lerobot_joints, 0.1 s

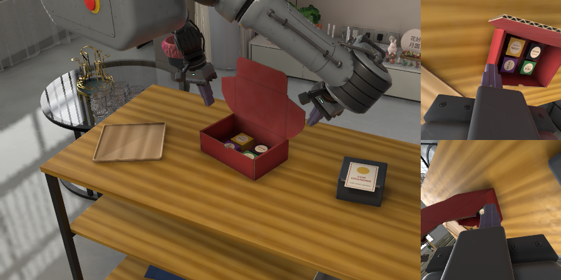R joints 29 49 -49 91 -60 -12 118, 452 -222 176, 12 46 -88, -16 -87 -47, 0. L joints 25 37 -55 99 -63 -42 120, 392 129 143, 14 -23 -96, 1 -97 24, 0. Torso joints 647. Base. Camera -628 -902 933, 59 60 -54, 69 -72 -4
{"right_j1.pos": 29.0, "right_j2.pos": 49.1, "right_j3.pos": -49.5, "right_j4.pos": 91.1, "right_j5.pos": -60.0, "right_j6.pos": -12.1, "right_j7.pos": 117.6, "right_grip.pos": 0, "left_j1.pos": 25.2, "left_j2.pos": 37.1, "left_j3.pos": -54.8, "left_j4.pos": 99.5, "left_j5.pos": -62.8, "left_j6.pos": -41.7, "left_j7.pos": 119.8, "left_grip.pos": 0, "t1.pos": 646.6, "forward.pos": 0.0, "left.pos": 0.0, "turn_left.pos": 0.0}

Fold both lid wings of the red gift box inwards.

{"right_j1.pos": 29.1, "right_j2.pos": 49.1, "right_j3.pos": -49.4, "right_j4.pos": 91.0, "right_j5.pos": -60.0, "right_j6.pos": -12.1, "right_j7.pos": 117.6, "right_grip.pos": 0, "left_j1.pos": 25.4, "left_j2.pos": 41.9, "left_j3.pos": -49.5, "left_j4.pos": 96.8, "left_j5.pos": -63.7, "left_j6.pos": -29.1, "left_j7.pos": 116.8, "left_grip.pos": 0, "t1.pos": 646.7, "forward.pos": 0.0, "left.pos": 0.0, "turn_left.pos": 0.0}
